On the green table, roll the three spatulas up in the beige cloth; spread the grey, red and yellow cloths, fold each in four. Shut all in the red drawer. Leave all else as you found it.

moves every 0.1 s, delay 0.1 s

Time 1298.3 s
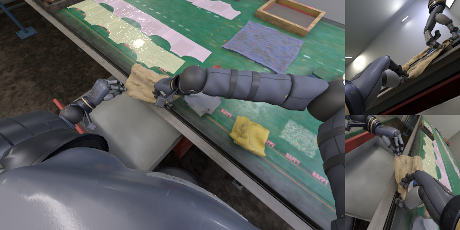C562 R490621332496600497431500573042t515518624i523575626m507575625r490540566l478539560e587565294 L445625352560554559461584462000t515461625i525453625m505452626r490457556l478459551e391605241 E522562

hold
R501499500t500504500i500495500m500495500
hold
R501500500t500504500i500494500m500495500
Rt500503500i500494500m500495500
Rt500503500i500494500m500495500
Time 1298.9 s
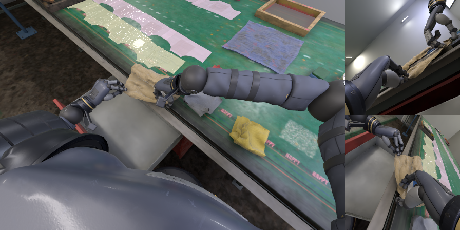C562 R491621332496600497432500573032t515522624i523569626m507570625r490540566l478539560e587565294 L445625352560554559461584462000t515461625i525453625m505452626r490457556l478459551e391605241 E522562

Rt500503500i500494500m500495500
Rt500504500i500494500m500495500
Rt500504500i500494500m500495500
Rt500504500i500494500m500495500
Rt500504500i500494499m500495500
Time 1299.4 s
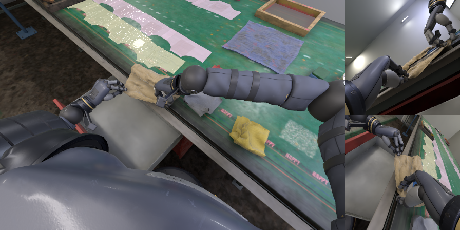C562 R491621332496600497432500573019t515527624i523560626m506562625r490540566l478539560e587565294 L445625352560554559461584462000t515461625i525453625m505452626r490457556l478459551e391605241 E522562

Rt500504500i500494499m500495500
Rt500504500i500494500m500495500
Rt500504500m500495500
Rt500504500i500495500m500495500
Rt500505500i500494499m500495500
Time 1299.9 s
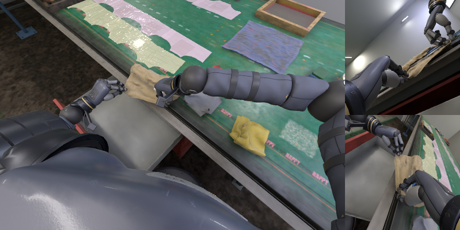C562 R491621332496600497432500573005t516533624i524552626m507554626r490540566l478539560e587565294 L445625352560554559461584462000t515461625i525453625m505452626r490457556l478459551e391605241 E522562

Rt499505500m500494500
Rt499505500m500494500
Rt500507499
Ri499498499m499496498 Le503503499
Rt501515495i498495498m499493496r500500498l501500498 Le513511496
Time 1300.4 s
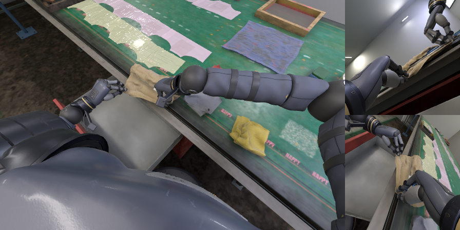C562 R491621332496600497432500573000t515534625i524547625m507549627r490540566l478539560e587565294 L445625352560554558461584462000t515461625i525453625m505452626r490457556l478459551e391605241 E522562

Rt502523491i497492496m498489493r500500497 Le523519494
Rt503525491i497491496m498488493r500500497l501501497 Le529523495
Rt503524491r500500497 Le533524497
Rr500500497l501500498 Le536524499
Rr500500497l500500498 Le538523502
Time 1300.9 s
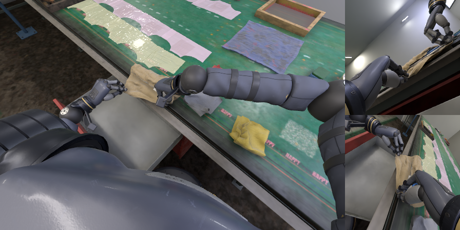C562 R491621332496600497432500573000t514536625i524545624m508549626r490540562l479540556e587565294 L445625352560554559461584462000t515461625i525453625m505452626r490457556l478459551e404615239 E522562

Ri496493497r500500497l500500498 Le540522506
Rl500500498 Le543521510
Rr500501497l500501498 Le544519513
Rl500501498 Le545517517
R500499500l500501498 L500499500500500501500e541513519
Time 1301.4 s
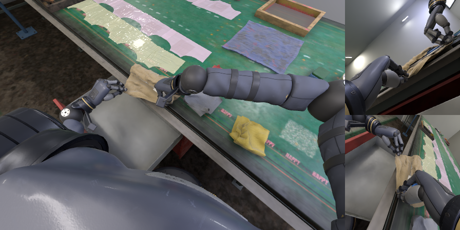C562 R491621332496600497432500573000t514536625i523545624m507549626r490541558l479540553e587565294 L445625352560554559461584462000t515461625i525453625m505452626r490457556l478459551e427627243 E522562

R501497501r499501499 L501495501498500502500e525507514
R502494502r499501499l500501499 L501491502497500502500e508502507
R504491503500501499500 L501488502496499503500e497500503
R504489504r500501499 L501486503495498504500
R504489505500501500500 L502485505494498504500
